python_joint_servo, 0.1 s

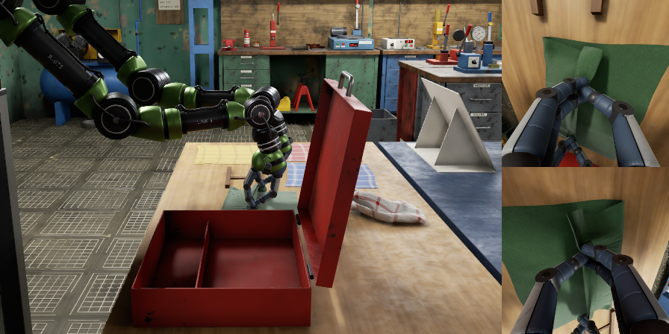R joints -13 35 60 -5 -75 -167, 654 -89 45, -33 0 -95, -95 0 33, 0, tips 0 -4 145, 12 3 146, -12 4 147. L joints -14 41 51 -5 -71 -165, 676 71 50, -33 0 -95, 95 0 -33, 0, tips 0 -1 142, 12 -4 146, -12 1 144. Torso joints 681. Base. Camera 671 -1552 545, -2 96 -27, 100 2 0
right.servo_j([-0.224, 0.615, 1.046, -0.082, -1.301, -2.907])
right.gripper.move(0.000)
right.move_thumb(0.000, -0.004, 0.145)
right.move_index(0.012, 0.003, 0.146)
right.move_middle(-0.012, 0.004, 0.147)
left.servo_j([-0.245, 0.710, 0.894, -0.089, -1.244, -2.887])
left.gripper.move(0.000)
left.move_thumb(0.000, -0.001, 0.142)
left.move_index(0.012, -0.004, 0.146)
left.move_middle(-0.012, 0.001, 0.144)
torso.move(0.681)
base.move(0.000, 0.000, 0.000)

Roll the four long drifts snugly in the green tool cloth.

right.servo_j([-0.224, 0.619, 1.020, -0.087, -1.262, -2.904])
right.move_thumb(0.000, 0.028, 0.122)
right.move_index(0.012, -0.024, 0.130)
right.move_middle(-0.012, -0.023, 0.130)
left.servo_j([-0.247, 0.743, 0.812, -0.099, -1.183, -2.879])
left.move_thumb(0.000, -0.026, 0.123)
left.move_index(0.012, 0.022, 0.130)
left.move_middle(-0.012, 0.021, 0.132)
